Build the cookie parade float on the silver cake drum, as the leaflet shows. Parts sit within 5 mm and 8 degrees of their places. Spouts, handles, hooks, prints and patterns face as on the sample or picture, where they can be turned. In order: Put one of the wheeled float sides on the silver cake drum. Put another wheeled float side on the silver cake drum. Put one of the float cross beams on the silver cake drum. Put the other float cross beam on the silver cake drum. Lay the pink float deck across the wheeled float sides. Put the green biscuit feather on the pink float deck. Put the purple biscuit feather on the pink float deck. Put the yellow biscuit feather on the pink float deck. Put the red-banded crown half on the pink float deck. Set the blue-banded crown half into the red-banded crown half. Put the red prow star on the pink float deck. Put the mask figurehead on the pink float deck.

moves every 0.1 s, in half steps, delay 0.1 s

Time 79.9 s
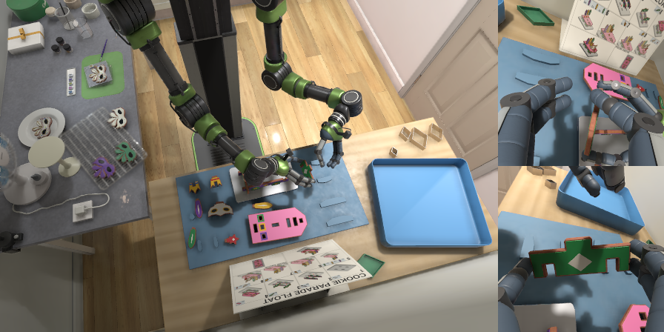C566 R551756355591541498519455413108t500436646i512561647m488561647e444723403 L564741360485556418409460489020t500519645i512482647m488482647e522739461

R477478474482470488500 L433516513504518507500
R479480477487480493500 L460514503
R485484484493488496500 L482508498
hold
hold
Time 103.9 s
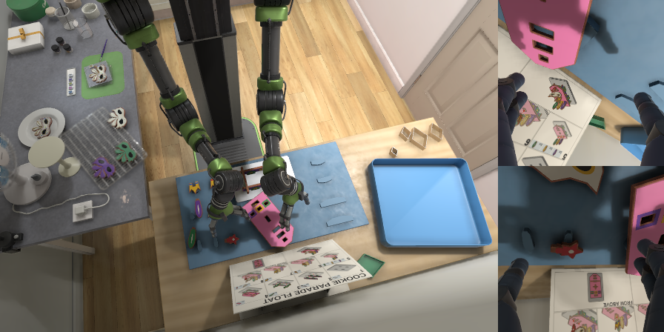C566 R474769304526592471589489544125t500428645i512571646m488570647e430727402 L536764316519589459569518570126t500572645i512429647m488429646e513721412

R367492463511522498500 L378524503536522496500
R384492467509520498500 L403526502533518497500
R413494476506516499500 L436522502523512497500
R440496484 L465518502515506499500
R467496492500506500500
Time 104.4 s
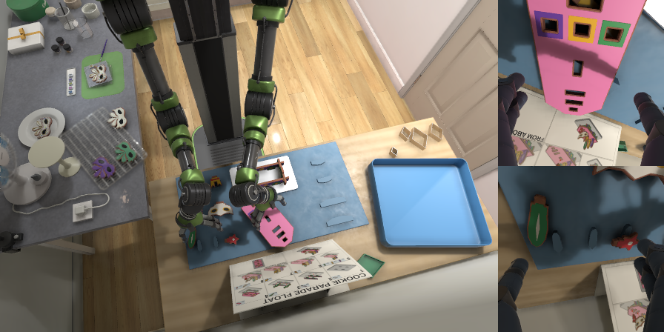C566 R450768297524593473594485531125t500428645i512571646m488570647e424727398 L515769316518596477578501563126t500572645i512429647m488429646e505714404

hold
hold
hold
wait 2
L501500502
R503500503 L503500503
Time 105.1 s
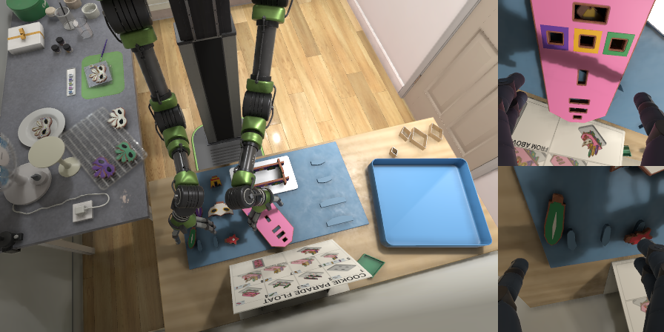C566 R447768297523593473594485530125t500428645i512571646m488570647e423727398 L514770316517596478578500563126t500572645i512429647m488429646e505713403

hold
L503500503
hold
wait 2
L501504502
L502514500
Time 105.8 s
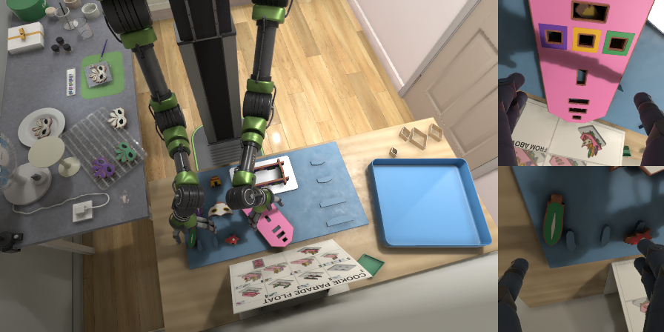C566 R448768297523593473594485530125t500428645i512571646m488570647e423727398 L514771316517596478578500563126t500572645i512429647m488429646e505713403

L505530497500502500500
L508544494
L508548492
L508544492
L507532496500500500500
